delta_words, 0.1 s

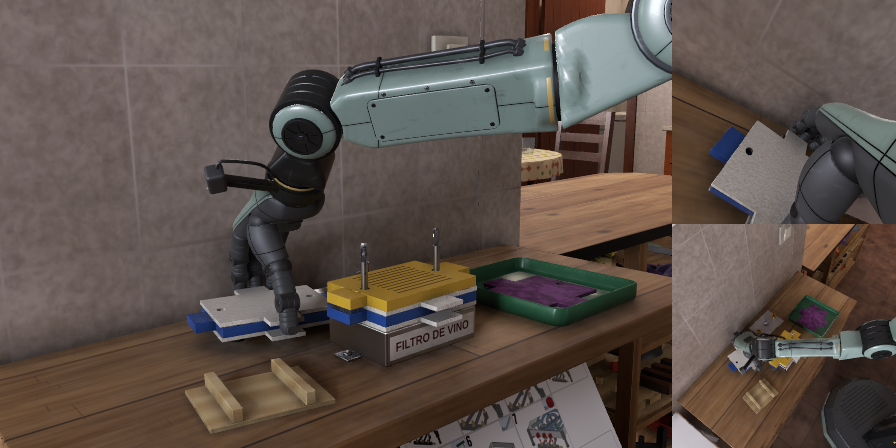R -92 251 779, 0 100 0, -40 0 92, 115, tips 19 -28 139, 27 137 141, 5 138 142, -16 136 140. Camera 286, -1 19 98, 100 3 0

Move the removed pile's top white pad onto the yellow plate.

R up 5t501528509i499484505m500494501r500499500
